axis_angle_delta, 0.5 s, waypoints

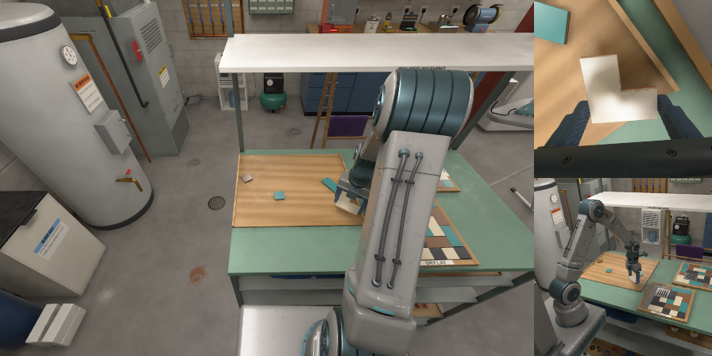R 503 -130 66, 0 0 -100, -53 -85 0, 78. Base. Camera 4 152 717, 69 1 -72, 2 -100 0

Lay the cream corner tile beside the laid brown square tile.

position: 1.3 -9.3 0.0; rotation: -0.01 0.00 -1.00 34.5; gripper: 6.8
base: 0.0 0.0 0.0
